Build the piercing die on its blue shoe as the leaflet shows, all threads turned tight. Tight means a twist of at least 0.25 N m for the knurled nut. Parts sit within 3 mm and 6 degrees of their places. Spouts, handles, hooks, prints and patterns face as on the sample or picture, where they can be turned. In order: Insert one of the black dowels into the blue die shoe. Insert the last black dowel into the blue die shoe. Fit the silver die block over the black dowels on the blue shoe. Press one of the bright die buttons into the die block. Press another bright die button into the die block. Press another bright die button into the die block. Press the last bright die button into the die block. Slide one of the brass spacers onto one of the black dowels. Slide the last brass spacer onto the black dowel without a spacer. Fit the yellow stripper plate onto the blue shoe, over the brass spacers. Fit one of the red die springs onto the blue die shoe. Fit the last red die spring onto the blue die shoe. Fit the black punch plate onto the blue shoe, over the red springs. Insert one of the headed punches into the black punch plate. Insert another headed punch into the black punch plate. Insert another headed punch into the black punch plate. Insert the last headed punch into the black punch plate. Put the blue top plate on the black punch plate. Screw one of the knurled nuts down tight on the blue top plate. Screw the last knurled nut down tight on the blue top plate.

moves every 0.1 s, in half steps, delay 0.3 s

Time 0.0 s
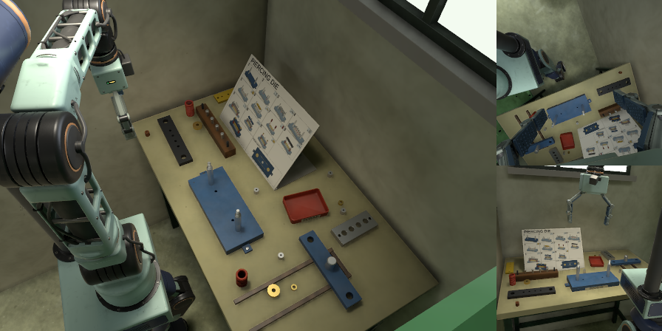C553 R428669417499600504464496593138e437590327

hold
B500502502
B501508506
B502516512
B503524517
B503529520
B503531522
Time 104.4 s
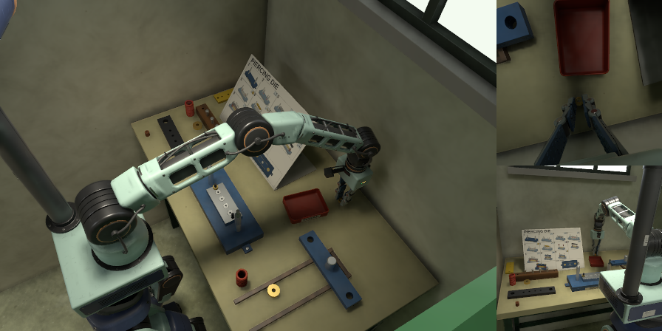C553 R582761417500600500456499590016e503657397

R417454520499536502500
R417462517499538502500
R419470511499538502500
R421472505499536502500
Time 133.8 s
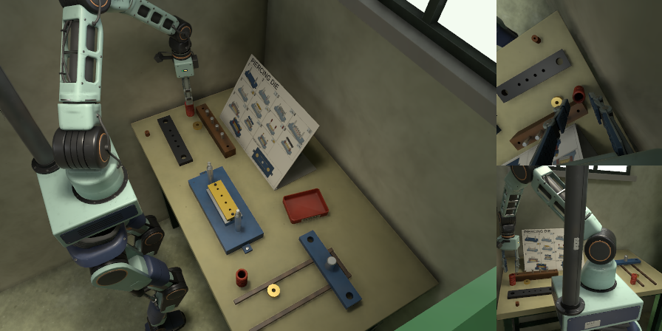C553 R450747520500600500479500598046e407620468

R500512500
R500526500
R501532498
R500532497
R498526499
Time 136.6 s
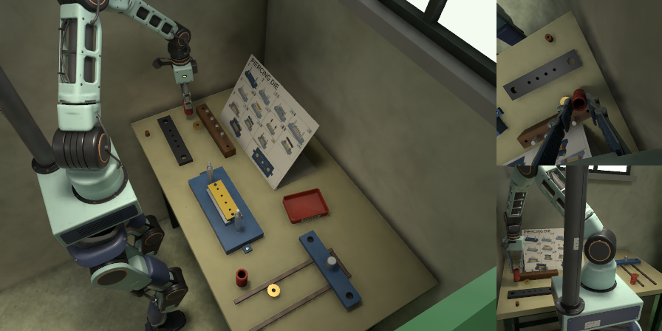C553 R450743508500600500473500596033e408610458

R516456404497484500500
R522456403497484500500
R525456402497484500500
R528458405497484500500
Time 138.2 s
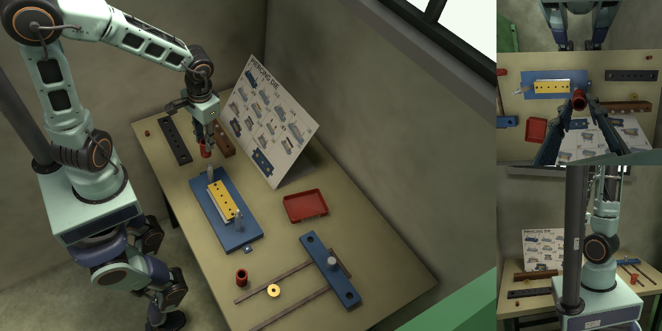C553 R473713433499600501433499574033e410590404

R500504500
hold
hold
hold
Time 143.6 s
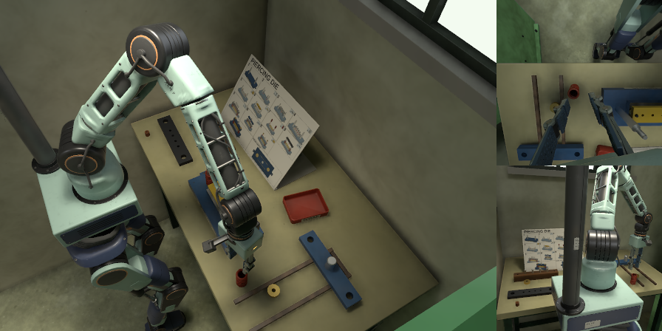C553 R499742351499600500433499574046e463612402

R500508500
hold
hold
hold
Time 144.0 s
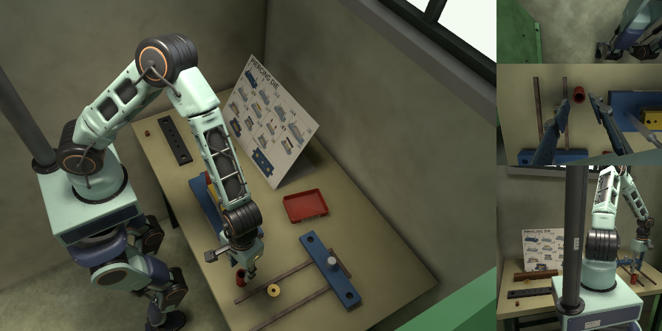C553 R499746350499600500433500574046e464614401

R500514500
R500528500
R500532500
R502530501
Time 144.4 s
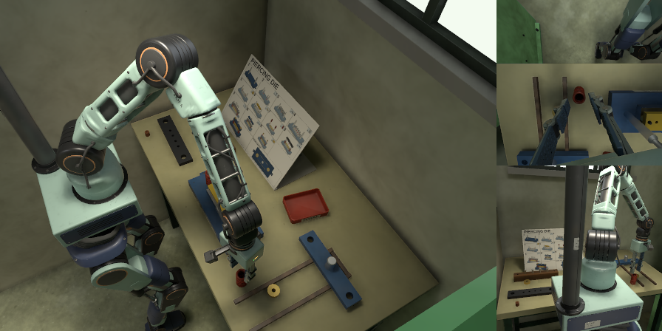C553 R499748350499600500432500574046e465615401

R500526500
R500516500
R500510500
hold
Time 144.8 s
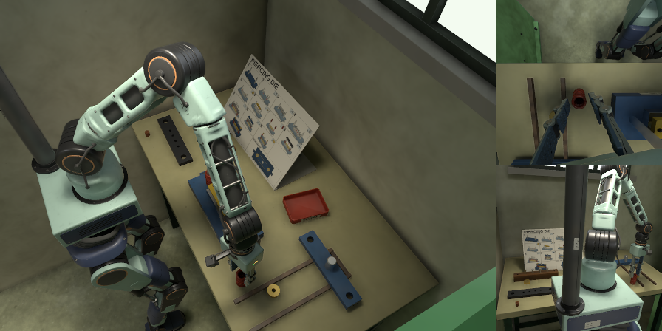C553 R499754350499600500432500574046e468618399

hold
R500500500500500500460
R500500500500500500460
R500500500500500500460
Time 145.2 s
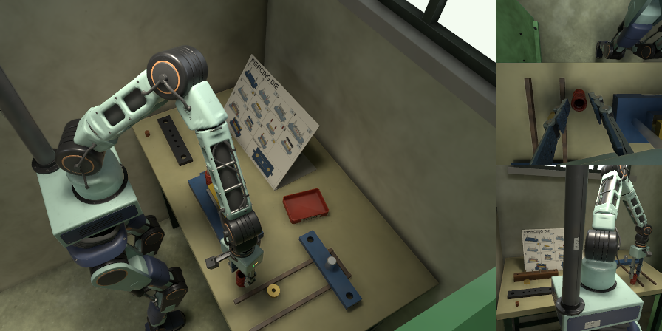C553 R499756350499600500433500574046e469619398

R500500500500500500466
hold
hold
hold
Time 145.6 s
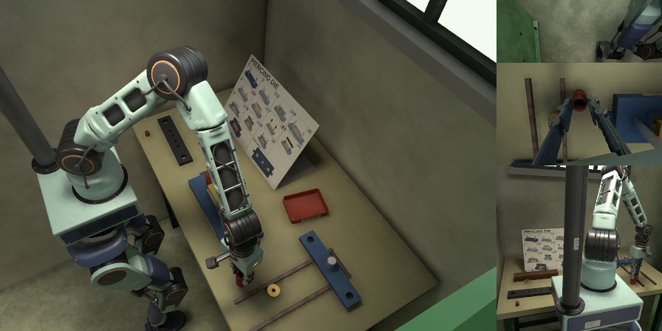C553 R499756350499600500433500574033e469619398

hold
R499488502
R499472504e488486514
R499456512500496500500e477476523
R499444526500490500500e465466529
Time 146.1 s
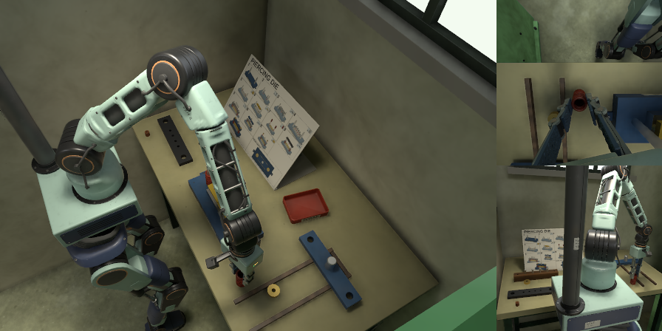C553 R499755350499600500432500574032e468618398

R497430539500484500500e450456536
R495422553500480500500e440452541
R496420561500478500500
R496422565500476503500
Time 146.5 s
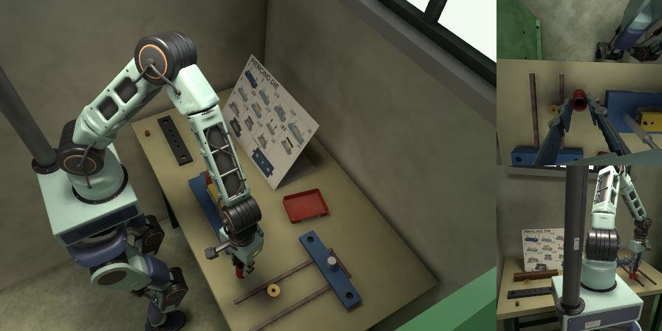C553 R499743355500600500427500569032e461611405

R496424565500474503500
R497426567502474501500
R498430569502474501500
R496436571500472500500
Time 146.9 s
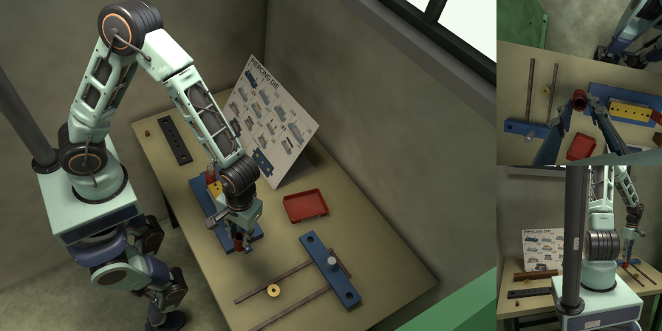C553 R498725369500600499416500554032e444600412

R497456564500476500500
R498478552502480501500
R500502534502488501500
R501520516502494501500
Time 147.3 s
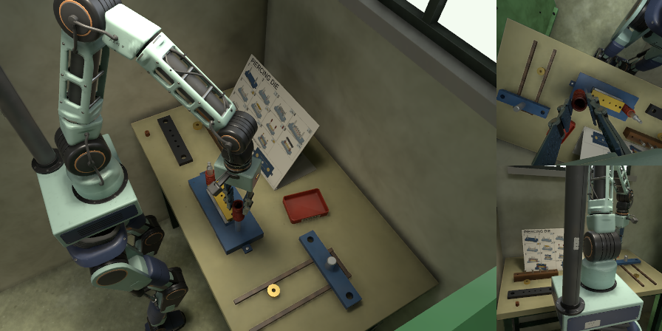C553 R497712384500600499407500537032e428594411

R499520504
R500514500
hold
R500504500
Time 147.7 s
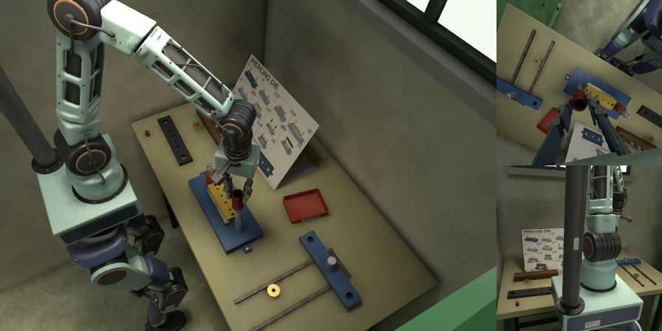C553 R497715389499600500405499530032e429594412

hold
hold
hold
R500508500
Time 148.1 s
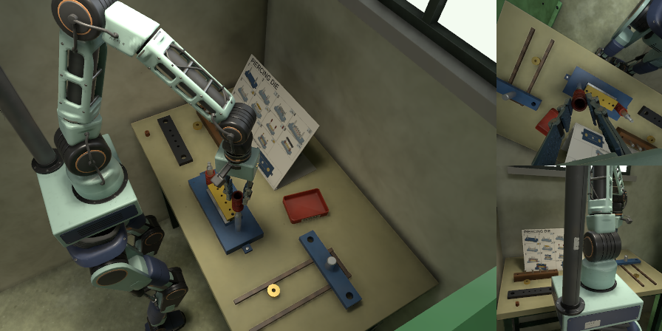C553 R497716389499600500405499531032e430595412

R498518499
R498530499
R498540499498500499500
R500552500e536516518
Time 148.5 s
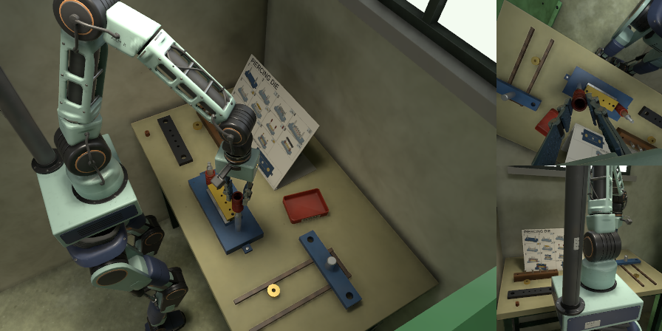C553 R497718389499600500405499531032e431595413

R500560500e543522518
R501562498e546524511
R498562499e547524506
R500558500e542524503
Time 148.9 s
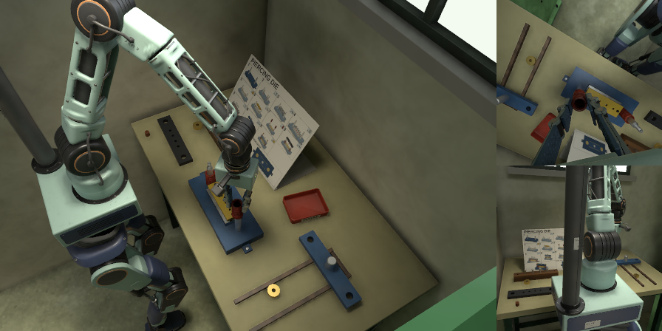C553 R497729389499600499405500531032e439599416

R500552500e539524500
R500540500e530518499
R499532502e524514497
R499522502e517510497
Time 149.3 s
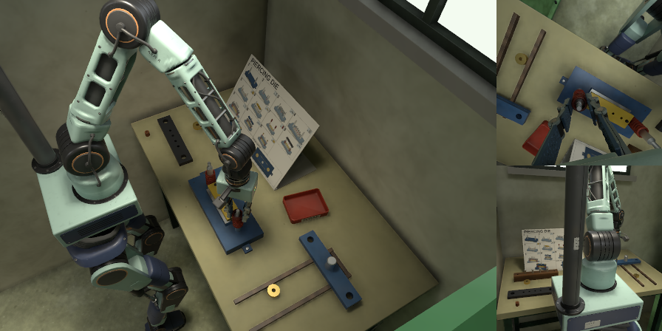C553 R497742389499600499405500531032e449604417

R500514500e511508498
R500508500e506506499
R500504500e504504501
R500502500
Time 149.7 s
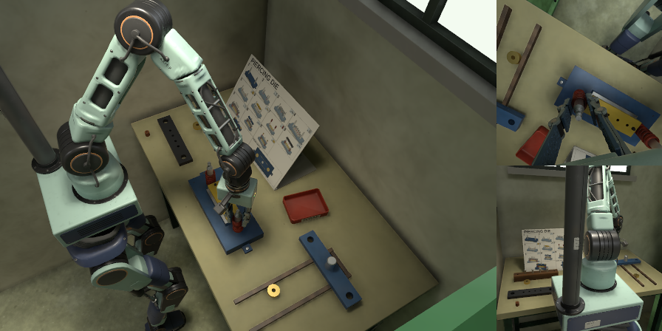C553 R497748389499600499405500531032e453607417

hold
hold
R500502500501500498510
hold
hold
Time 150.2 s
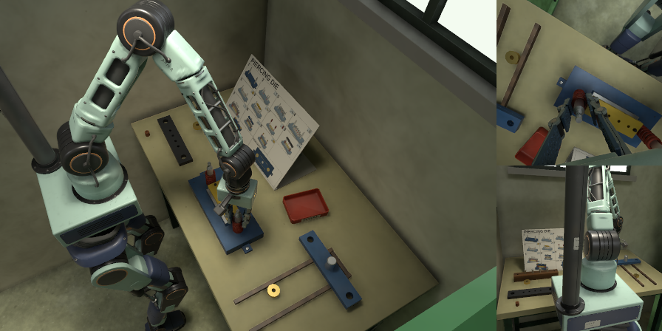C553 R497748389499600499405500531032e454607417

hold
hold
hold
R500486500500500500522
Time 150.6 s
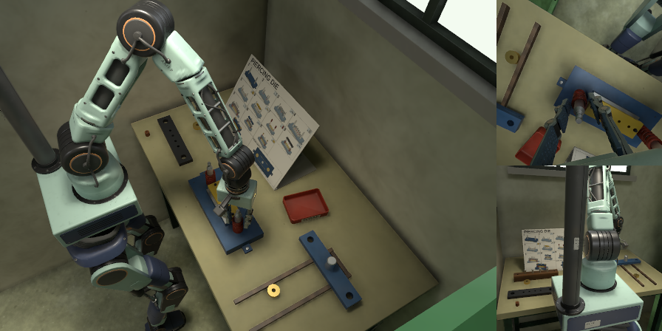C553 R497749389500600499405500531043e454607417

R500472500
R499454502
R498436503
R496418512499498502500
R493408524499494502500
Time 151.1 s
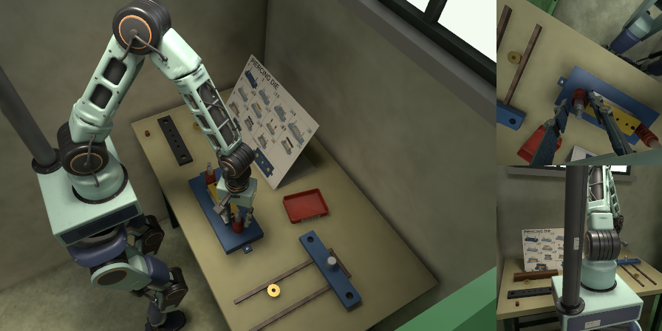C553 R497744389500600500405500531056e449604417

R486416544500490500500
R479430564500488500500
R471454582499484502500
R465480591500482503500
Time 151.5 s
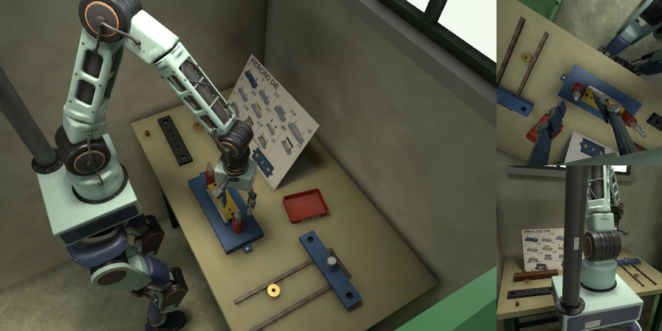C553 R495726393500600499404501528065e432596415

R463502594502482501500
R460516594502480501500
R456526594502480501500
R455532591502480501500e493504527
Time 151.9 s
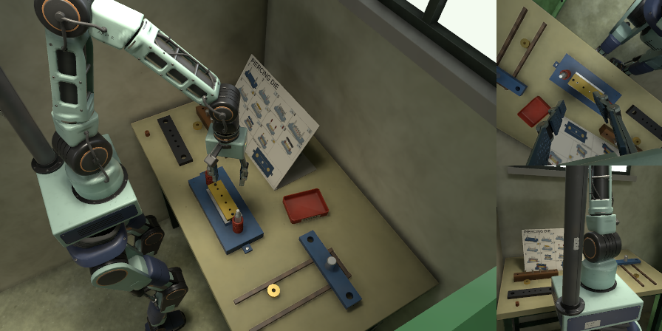C553 R489718411500600499401500516065e420592412

R454534590502480501500
R453534587500482500500
R450534585500482500500
R447532582502482501500
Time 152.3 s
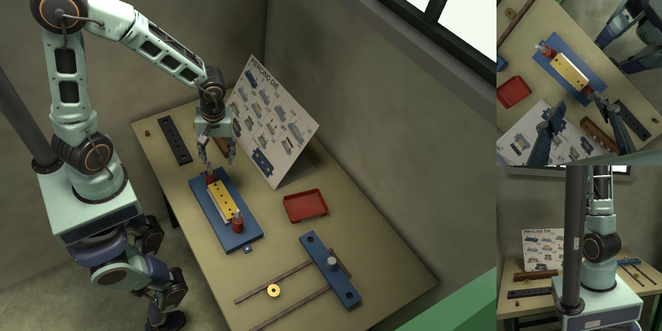C553 R479724431500600499400500501065e418592417

R446532584504482501500
R444532580503480500500
R441534581502480501500
R440534578502482501500
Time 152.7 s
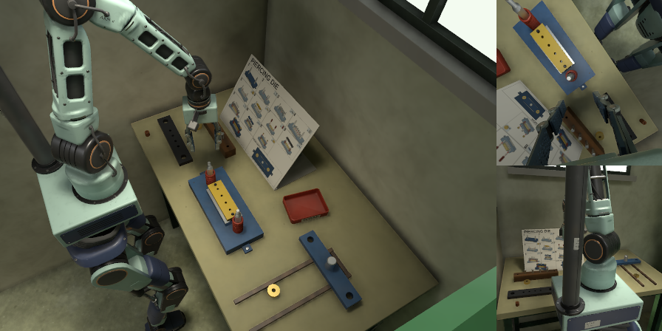C553 R468731449500600498401500487065e417594425

R440538575502482501500
R437540573502482501500e487522557
R436544570502482501500e485526560
R439548565502484501500
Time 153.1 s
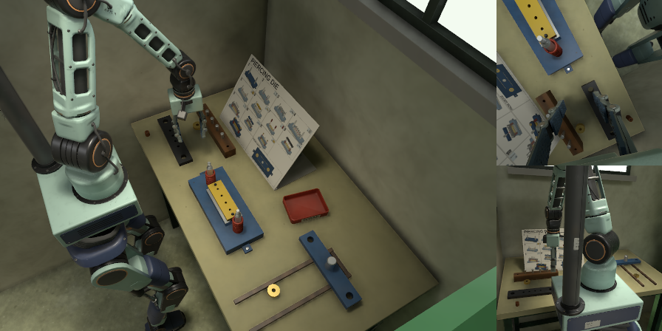C553 R455739466500600499404500473065e416598436

R451550551503488500500
R466546535502490501500
R482538519502494501500
R491532509
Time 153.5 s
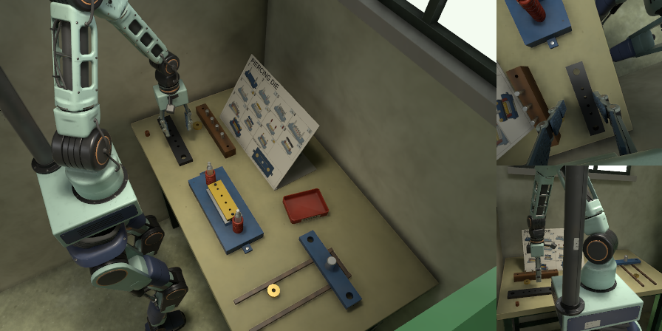C553 R441749481500600498408500461065e412604449

R498520503
R500512500502500501500
R500508500
hold
